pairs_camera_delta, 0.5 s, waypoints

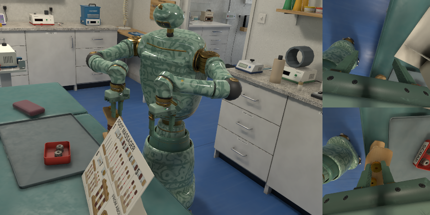R -208 31 1436, -9 92 37, -71 20 -68, 24. L 1 97 1287, -7 93 36, -82 15 -55, 88. Base. Camera 1463, 8 -92 -37

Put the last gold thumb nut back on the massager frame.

R: position x=+2 y=+3 z=-3 rotation rx=+0.3 ry=+0.1 rz=+0.3 grip=-4 | L: position x=-1 y=+1 z=+1 | base forward=+0 left=+0 turn_left=+0.0
